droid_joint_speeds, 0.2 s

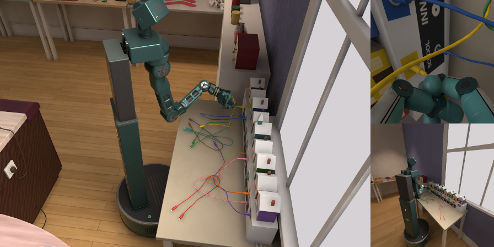R joints -13 5 116 -57 -68 -102, 559 -18 141, 67 -14 -73, -36 80 -49, 17, tips 0 26 108, -9 -5 137, 13 -8 119. Torso joints 644. Base. Camera -235 -1268 1309, 26 69 -67, 94 -33 2

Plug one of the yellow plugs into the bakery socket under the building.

[0.10, 0.26, -0.04, 0.32, -0.84, 0.38, 0.98, 0.000, -0.015, 0.005, 0.000, 0.000, 0.000, 0.000, 0.000, 0.000, 0.000, 0.000, 0.000, 0.00]
